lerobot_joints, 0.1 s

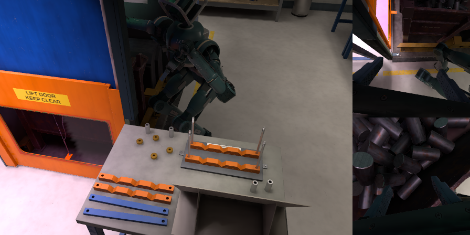R joints 98 62 -109 90 93 -91 108, 444 -405 667, -19 -12 -98, -97 -14 20, 80. L joints 66 65 -21 129 114 -100 3, 329 214 906, 23 -47 -85, -90 -44 0, 110. Torso joints 140. Base. Camera 1066 1243 1725, -45 -59 -67, -79 62 -1
{"right_j1.pos": 97.8, "right_j2.pos": 62.0, "right_j3.pos": -109.1, "right_j4.pos": 89.6, "right_j5.pos": 92.5, "right_j6.pos": -90.7, "right_j7.pos": 107.8, "right_grip.pos": 73, "left_j1.pos": 65.9, "left_j2.pos": 65.5, "left_j3.pos": -21.1, "left_j4.pos": 129.4, "left_j5.pos": 113.6, "left_j6.pos": -99.7, "left_j7.pos": 3.0, "left_grip.pos": 100, "t1.pos": 140.4, "forward.pos": 0.0, "left.pos": 0.0, "turn_left.pos": 0.0}

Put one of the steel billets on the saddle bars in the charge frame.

{"right_j1.pos": 94.5, "right_j2.pos": 63.1, "right_j3.pos": -114.2, "right_j4.pos": 84.9, "right_j5.pos": 89.9, "right_j6.pos": -86.2, "right_j7.pos": 99.2, "right_grip.pos": 73, "left_j1.pos": 65.9, "left_j2.pos": 65.5, "left_j3.pos": -21.1, "left_j4.pos": 129.4, "left_j5.pos": 113.6, "left_j6.pos": -99.7, "left_j7.pos": 3.0, "left_grip.pos": 100, "t1.pos": 140.5, "forward.pos": 0.0, "left.pos": 0.0, "turn_left.pos": 0.0}
